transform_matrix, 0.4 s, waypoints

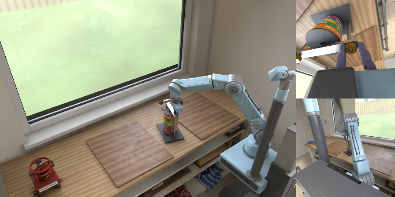R 457 384 233, -1 0 -100, -94 34 1, 29. Base. Camera -533 1281 1241, 68 -47 -56, -57 -82 -1
matrix: -0.339 -0.941 -0.007 0.457 -0.941 0.339 -0.001 0.384 0.003 0.006 -1.000 0.233; gripper: 0.029
base: 0.000 0.000 0.000

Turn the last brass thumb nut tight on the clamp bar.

matrix: -0.346 -0.938 -0.006 0.458 -0.938 0.346 -0.001 0.383 0.003 0.006 -1.000 0.234; gripper: 0.035
